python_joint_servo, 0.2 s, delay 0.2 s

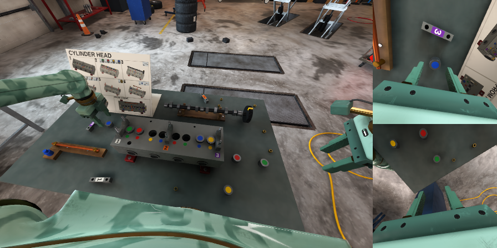R joints 102 86 -86 138 138 -118 22, 308 -340 216, 0 1 -100, 94 -33 -1, 50. L joints 96 71 -111 92 112 -81 -46, 447 460 59, 0 0 -100, 100 0 0, 56. Torso joints 352. Base. Camera 134 11 530, 59 9 -80, 15 -99 0
right.servo_j([1.772, 1.496, -1.494, 2.402, 2.403, -2.058, 0.378])
right.gripper.move(0.050)
left.servo_j([1.680, 1.243, -1.940, 1.607, 1.960, -1.422, -0.798])
left.gripper.move(0.056)
torso.move(0.352)
base.move(0.000, 0.000, 0.000)

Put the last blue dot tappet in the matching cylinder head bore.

right.servo_j([1.772, 1.495, -1.494, 2.402, 2.403, -2.059, 0.379])
left.servo_j([1.623, 1.215, -1.942, 1.576, 1.924, -1.351, -0.819])
